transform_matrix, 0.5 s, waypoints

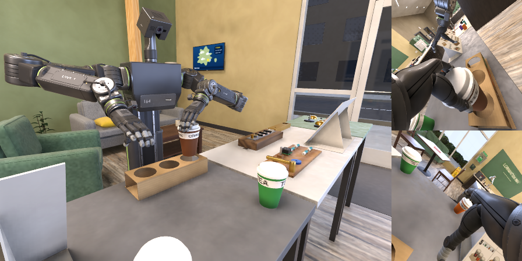R 532 -266 196, 26 4 -97, 95 17 26, 81, tips 13 -31 89, 18 110 90, 3 110 91, -11 111 88, -26 105 70. L 409 -14 188, 5 -19 -98, -42 89 -19, 81, tips 13 8 104, 18 -90 104, 3 -89 105, -11 -86 103, -23 -83 88. Base. Camera 1048 -442 387, -78 57 -26, 59 81 0
right matrix: -0.173 0.951 0.257 0.532 0.985 0.167 0.044 -0.266 -0.001 0.260 -0.965 0.196; gripper: 0.081; thumb: 0.013 -0.031 0.089; index: 0.018 0.110 0.090; middle: 0.003 0.110 0.091; ring: -0.011 0.111 0.088; little: -0.026 0.105 0.070
left matrix: -0.907 -0.418 0.048 0.409 -0.419 0.888 -0.191 -0.014 0.037 -0.193 -0.980 0.188; gripper: 0.081; thumb: 0.013 0.008 0.104; index: 0.018 -0.090 0.104; middle: 0.003 -0.089 0.105; ring: -0.011 -0.086 0.103; little: -0.023 -0.083 0.088
base: 0.000 0.000 0.000

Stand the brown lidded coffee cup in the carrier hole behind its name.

right matrix: -0.173 0.951 0.257 0.532 0.985 0.167 0.044 -0.266 -0.001 0.261 -0.965 0.196; middle: 0.003 0.110 0.090
left matrix: -0.907 -0.417 0.050 0.409 -0.418 0.886 -0.202 -0.012 0.040 -0.204 -0.978 0.129; gripper: 0.071; thumb: 0.012 -0.024 0.106; index: 0.016 -0.069 0.108; middle: 0.004 -0.077 0.106; ring: -0.008 -0.078 0.104; little: -0.023 -0.084 0.088
